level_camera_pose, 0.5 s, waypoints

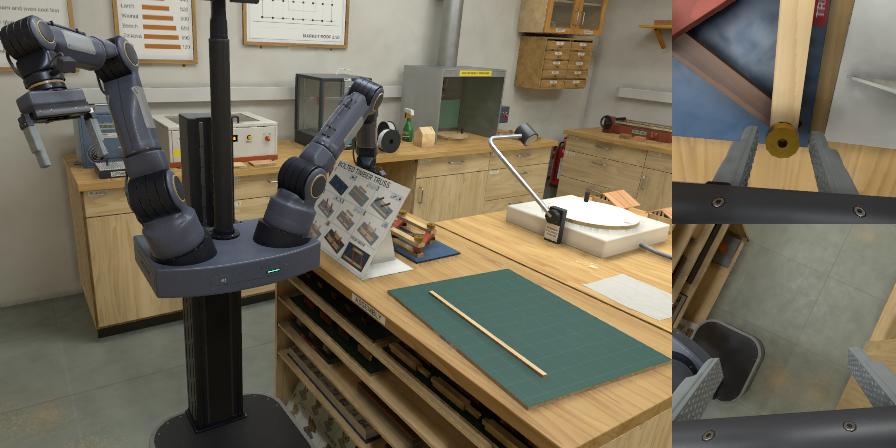R -485 234 997, 36 91 -20, -48 0 -88, 110. L 129 594 1890, 1 100 0, -85 0 -52, 45. Base. Camera 675, 1 33 94, 100 -4 0
R379559499536591480452500412110 L532649722501600500415500448045 B500500500

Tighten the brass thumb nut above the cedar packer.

R379559499535591480452500412110 L535624724501600500415500448045
